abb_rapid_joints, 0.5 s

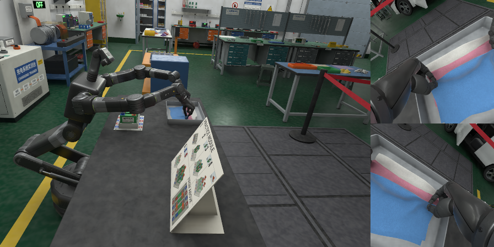R joints 116 17 -87 56 79 -71 43, 745 -92 845, -11 12 -99, 99 0 -11, 0, tips 17 41 123, 17 56 125, 7 45 63, -10 44 55, -22 42 50. L joints 121 21 -100 57 92 -62 41, 746 110 846, -10 -19 -98, -99 2 10, 0, tips 16 -38 124, 17 -51 123, 7 -45 63, -10 -43 56, -22 -42 51. Torso joints 102. Base. Camera 516 -1584 1513, 13 89 -44, 99 -11 8
T_ROB_R: MoveAbsJ [115.8,17.3,-87.4,55.5,78.5,-70.6,42.9], vmax, fine, tool0;
T_ROB_R: g_MoveTo 0.0;
T_ROB_R: Set_thumb [16.5,41.1,123.3];
T_ROB_R: Set_index [17.3,55.6,124.7];
T_ROB_R: Set_middle [6.5,44.9,62.6];
T_ROB_R: Set_ring [-10.1,43.7,55.4];
T_ROB_R: Set_little [-21.9,42.1,50.5];
T_ROB_L: MoveAbsJ [121.1,21.2,-99.6,57.4,92.1,-61.7,41.0], vmax, fine, tool0;
T_ROB_L: g_MoveTo 0.0;
T_ROB_L: Set_thumb [16.1,-38.3,124.1];
T_ROB_L: Set_index [17.1,-51.2,123.3];
T_ROB_L: Set_middle [6.6,-44.9,62.8];
T_ROB_L: Set_ring [-10.4,-42.9,55.8];
T_ROB_L: Set_little [-22.0,-41.7,51.3];
Set_torso [101.7];
Set_base [0.0,0.0,0.0];

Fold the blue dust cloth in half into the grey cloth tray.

T_ROB_R: MoveAbsJ [114.9,15.1,-87.0,50.5,79.2,-70.3,39.8], vmax, fine, tool0;
T_ROB_R: Set_thumb [16.9,54.7,118.1];
T_ROB_R: Set_index [18.4,41.4,118.6];
T_ROB_R: Set_middle [6.5,45.4,62.1];
T_ROB_R: Set_ring [-10.2,43.8,55.1];
T_ROB_R: Set_little [-21.7,42.0,50.2];
T_ROB_L: MoveAbsJ [119.6,18.8,-98.9,52.1,93.1,-62.3,37.7], vmax, fine, tool0;
T_ROB_L: Set_thumb [20.6,-74.1,104.7];
T_ROB_L: Set_index [23.1,-22.2,105.3];
T_ROB_L: Set_middle [6.5,-44.7,62.9];
T_ROB_L: Set_ring [-10.2,-42.5,55.9];
T_ROB_L: Set_little [-21.5,-41.1,51.9];
Set_base [0.0,0.1,0.0];
